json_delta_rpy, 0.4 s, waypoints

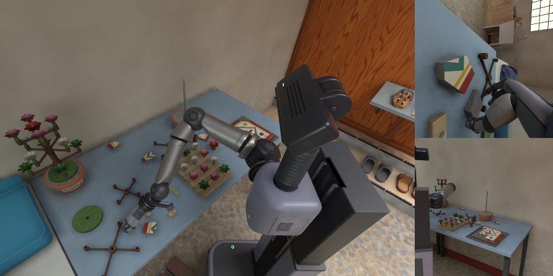R 557 -33 23, 52 -23 -82, 40 92 0, 35, tips 12 7 104, 13 72 105, 5 37 62, -8 34 55. Base. Camera 297 350 867, -4 -72 -69, -100 0 5

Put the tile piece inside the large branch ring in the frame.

{"arm": {"position": {"x": 4.7, "y": -2.1, "z": -7.8}, "rotation": {"roll": 0.0, "pitch": -0.1, "yaw": 0.1}, "thumb": {"thumb_x": 0.0, "thumb_y": -0.2, "thumb_z": 0.0}, "index": {"index_x": 0.0, "index_y": 0.2, "index_z": 0.0}, "middle": {"middle_x": -0.4, "middle_y": 0.4, "middle_z": -0.1}, "ring": {"ring_x": 0.0, "ring_y": 0.0, "ring_z": 0.5}}, "base": {"forward": 0.1, "left": 0.0, "turn_left": 0.0}}
